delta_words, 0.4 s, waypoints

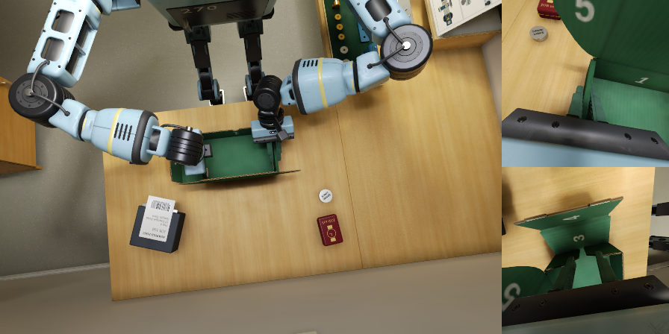R -148 874 146, -1 100 8, -13 -8 99, 38. L 67 908 151, 12 76 -63, -99 5 -13, 10. Base. Camera 1827, 0 99 13, 100 0 0

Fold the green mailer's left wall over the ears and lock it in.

R left 3 down 15 tipaway 0 open 2 L right 2 down 22 near 1 ccw 1 tipright 1 close 2 B500500500
